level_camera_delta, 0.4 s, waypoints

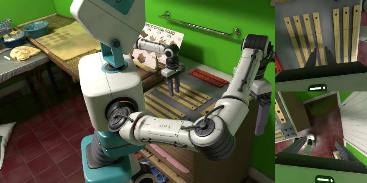R 284 604 670, 0 100 0, 24 0 -97, 128. L 98 867 1232, 0 100 0, -79 0 -61, 34. Base. Camera 923, -7 56 83, 99 13 0

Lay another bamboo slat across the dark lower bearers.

R500500500 L499531500500500500500
